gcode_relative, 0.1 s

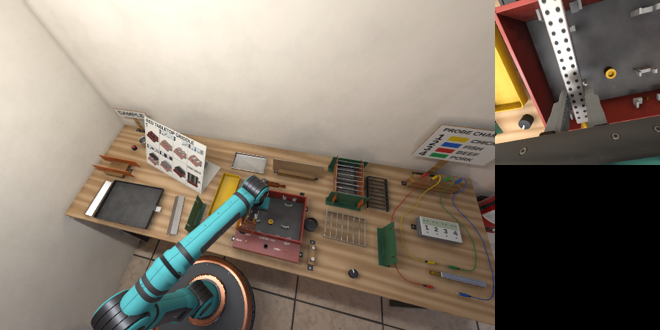R 503 -190 983, 0 0 -100, 11 -99 0, 21. Base. Camera 188 -333 1957, 46 24 -86, 35 -94 -7

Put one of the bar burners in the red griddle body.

G91 G1 X-0.3 Y0.4 Z-4.3 A0.0 B0.0 C0.0 S0.8
